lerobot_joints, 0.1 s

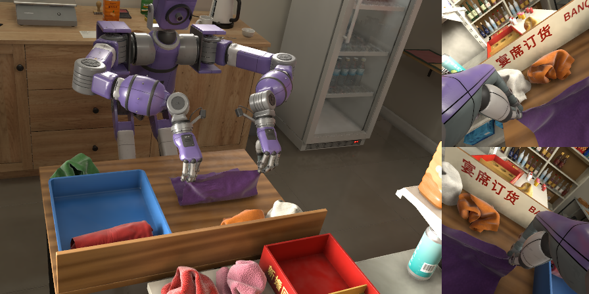R joints 128 30 -97 90 56 -65 72, 653 -61 116, 8 5 -100, 100 0 8, 0, tips 13 42 125, 20 51 126, 4 51 126, -12 47 122. L joints 129 46 -99 94 60 -57 60, 653 180 116, 9 -5 -99, -100 0 -9, 0, tips 12 -41 125, 19 -48 125, 4 -47 125, -12 -47 122. Torso joints 338. Base. Camera 1687 -533 927, -75 40 -52, 38 91 16
{"right_j1.pos": 127.5, "right_j2.pos": 29.5, "right_j3.pos": -97.4, "right_j4.pos": 90.5, "right_j5.pos": 56.0, "right_j6.pos": -64.9, "right_j7.pos": 72.0, "right_grip.pos": 0, "right_thumb_x.pos": 13.2, "right_thumb_y.pos": 42.3, "right_thumb_z.pos": 124.7, "right_index_x.pos": 20.2, "right_index_y.pos": 50.6, "right_index_z.pos": 125.7, "right_middle_x.pos": 3.8, "right_middle_y.pos": 50.8, "right_middle_z.pos": 125.8, "right_ring_x.pos": -12.5, "right_ring_y.pos": 46.9, "right_ring_z.pos": 121.7, "left_j1.pos": 128.8, "left_j2.pos": 46.2, "left_j3.pos": -99.3, "left_j4.pos": 94.2, "left_j5.pos": 60.3, "left_j6.pos": -56.8, "left_j7.pos": 60.1, "left_grip.pos": 0, "left_thumb_x.pos": 12.2, "left_thumb_y.pos": -40.7, "left_thumb_z.pos": 125.0, "left_index_x.pos": 18.9, "left_index_y.pos": -48.3, "left_index_z.pos": 124.8, "left_middle_x.pos": 4.0, "left_middle_y.pos": -47.1, "left_middle_z.pos": 124.8, "left_ring_x.pos": -12.5, "left_ring_y.pos": -47.3, "left_ring_z.pos": 122.0, "t1.pos": 338.4, "forward.pos": 0.0, "left.pos": 0.0, "turn_left.pos": 0.0}

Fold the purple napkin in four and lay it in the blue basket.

{"right_j1.pos": 127.1, "right_j2.pos": 32.6, "right_j3.pos": -98.2, "right_j4.pos": 99.9, "right_j5.pos": 50.0, "right_j6.pos": -67.4, "right_j7.pos": 79.0, "right_grip.pos": 0, "right_thumb_x.pos": 16.7, "right_thumb_y.pos": 61.8, "right_thumb_z.pos": 117.1, "right_index_x.pos": 19.5, "right_index_y.pos": 38.2, "right_index_z.pos": 120.9, "right_middle_x.pos": 4.8, "right_middle_y.pos": 45.5, "right_middle_z.pos": 123.4, "right_ring_x.pos": -12.5, "right_ring_y.pos": 47.4, "right_ring_z.pos": 121.7, "left_j1.pos": 128.2, "left_j2.pos": 50.6, "left_j3.pos": -99.8, "left_j4.pos": 103.7, "left_j5.pos": 53.5, "left_j6.pos": -57.9, "left_j7.pos": 66.9, "left_grip.pos": 0, "left_thumb_x.pos": 17.2, "left_thumb_y.pos": -61.4, "left_thumb_z.pos": 117.5, "left_index_x.pos": 19.5, "left_index_y.pos": -38.7, "left_index_z.pos": 120.7, "left_middle_x.pos": 4.8, "left_middle_y.pos": -44.0, "left_middle_z.pos": 122.3, "left_ring_x.pos": -12.5, "left_ring_y.pos": -47.7, "left_ring_z.pos": 122.0, "t1.pos": 342.0, "forward.pos": 0.0, "left.pos": 0.1, "turn_left.pos": 0.0}
